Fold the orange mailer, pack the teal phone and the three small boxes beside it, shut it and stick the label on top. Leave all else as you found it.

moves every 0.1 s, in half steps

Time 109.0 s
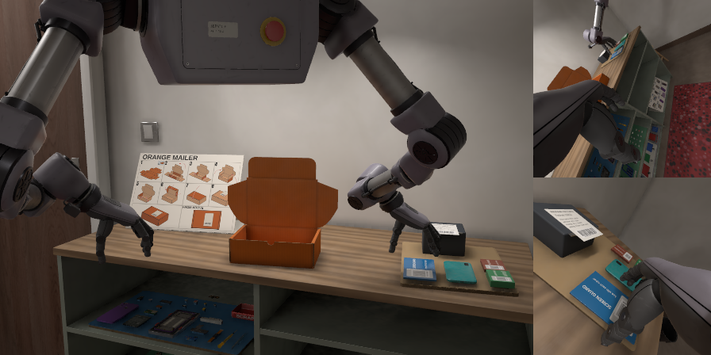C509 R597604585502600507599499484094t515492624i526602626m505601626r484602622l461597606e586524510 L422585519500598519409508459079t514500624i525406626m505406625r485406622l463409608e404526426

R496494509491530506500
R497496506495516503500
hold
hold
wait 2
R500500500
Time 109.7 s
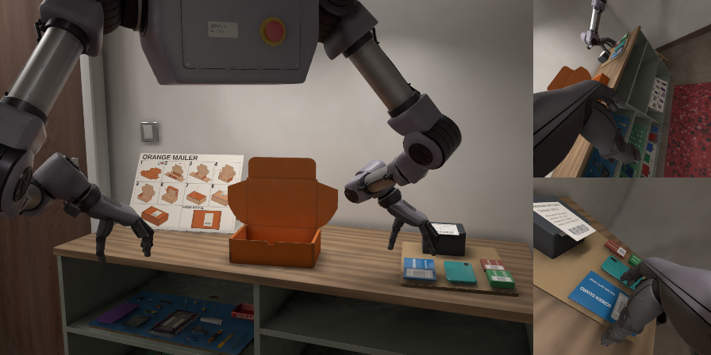C509 R596603586501600504597500475094t515492624i526602626m505601626r484602622l461597606e585525515 L422585519500598519409508459079t514500624i525406626m505406625r485406622l463409608e404526426

R507510497
R520530494
R526544493
R520548494500502500500
R513546496
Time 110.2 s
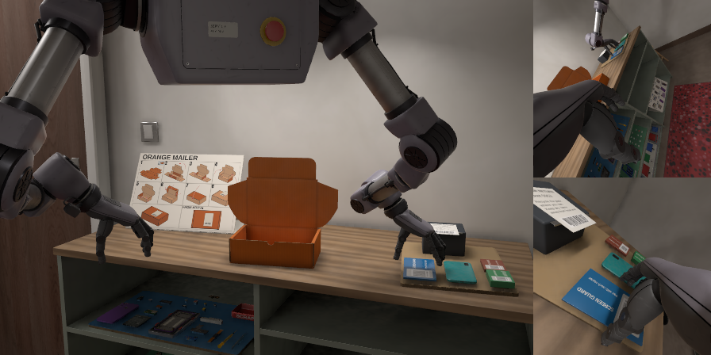C509 R601611584501600503597500474094t515492624i526602626m505601626r484602622l461597606e582527515 L422585519500598519409508459079t514500624i525406626m505406625r485406622l463409608e404526426

R504536499
R502522498t500504500i500499500m500497500r500497500l501497502
R500512500t500508500i500496500m500494500r501493500l501494503
Rt500510500i499493500m500491500r501491500l502492503
Rt500505500i499491499m500490500r501490500l501497501
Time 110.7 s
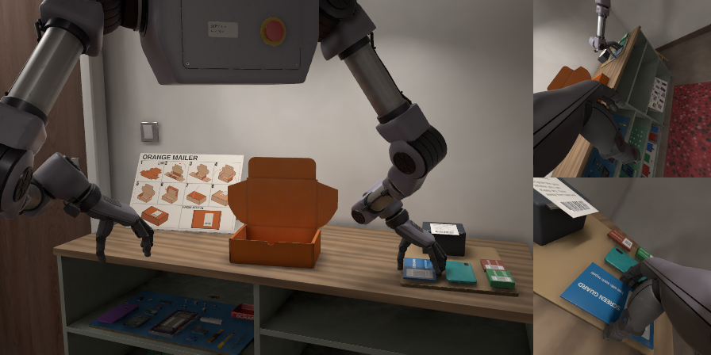C509 R602617584501600503596500474085t515498624i525598626m505598625r485596622l462593608e578530517 L422585519500598519409508459079t514500624i525406626m505406625r485406622l463409608e404526426

Ri499492499m500495500r500499500l500498501
Rt500504501i500502500m500501500r500499500l500502499
Rt500510501i500502501m500501500
Rt501515501i500499501
Rt500515500i500495501m500497500r500498500
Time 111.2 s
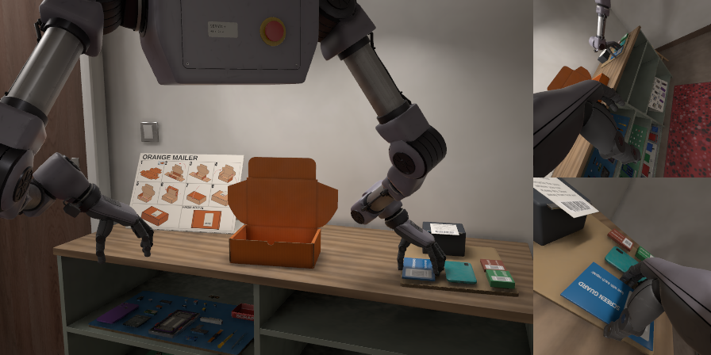C509 R601617584501600503596500474079t515502625i525595626m505595625r485594622l463589609e578530516 L421585519500598519409508459079t514500624i525406626m505406625r485406622l463409608e404526426

R498482502500496500500t500513500
R491448506500488500500t500512500i500494501
R475434514502478500500m500495500r500496501
R453448520502470500500
R433468520502464500500
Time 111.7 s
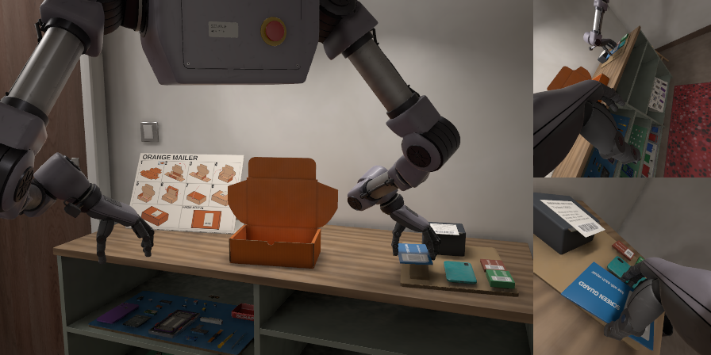C509 R598607586501600504599500485078t515502624i525595626m505595625r485594622l463590608e583526513 L422585519500598519409508459079t514500624i525406626m505406625r485406622l463409608e404526426

R426478523504462503500m500496500r500498500
R428482523504462503500
R430482525504462501500
R430484525504462501500
R428484525504462501500
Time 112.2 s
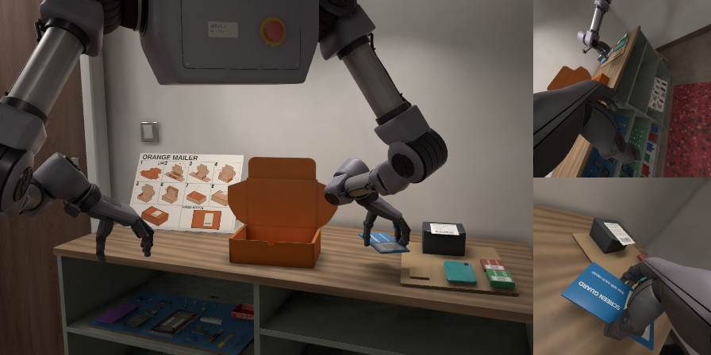C509 R576601593498600507597501524078t515502624i525595626m505595625r485594622l463590608e575531507 L422585519500598518409508459079t514500624i525406626m505406625r485406622l463409608e404526426

R428486523504462501500
R426486525504462501500
R425488528502462500500
R425490532500462500500
R420494536500462500500
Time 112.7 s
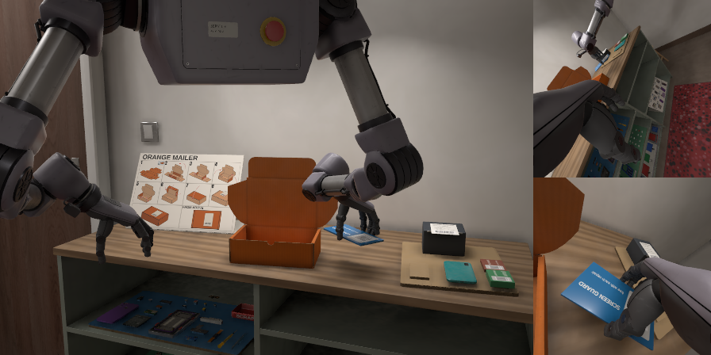C509 R559597600496600508585500553078t515502624i525595626m505595625r485594622l463590608e561538505 L422585519500598518409508459079t514500624i525406626m505406625r485406622l463409608e404526426

R418498535500462500500
R419500537498462498500
R417500539498462498500
R417500539498462500500
R417500539498462500500
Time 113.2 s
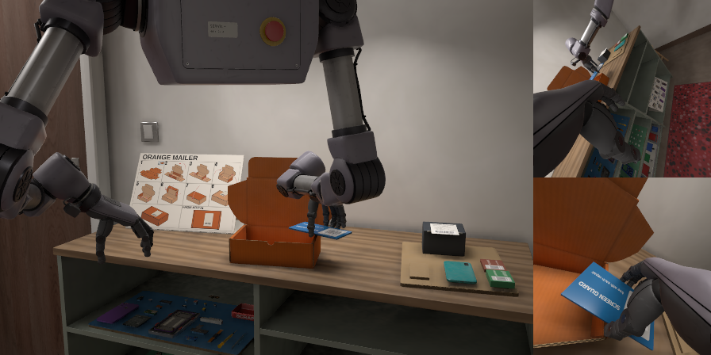C509 R535597611495600504558499581078t515502624i525595626m505595625r485594622l463590608e544543509 L421585519500598519409508459079t514500624i525406626m505406625r485406622l463409608e404526426

R417502541498462498500
R415500541498462498500
R418500537498462498500
R419500537500464500500
R442500528500474500500
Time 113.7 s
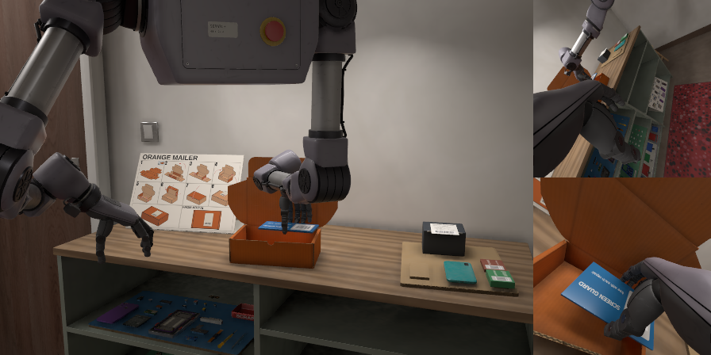C509 R515597620497600501530500595078t515502624i525595626m505595625r485594622l463590608e529545518 L421585519500598519409508459079t514500624i525406626m505406625r485406622l463409608e404526426

R471500515500486500500
hold
hold
hold
R500534500
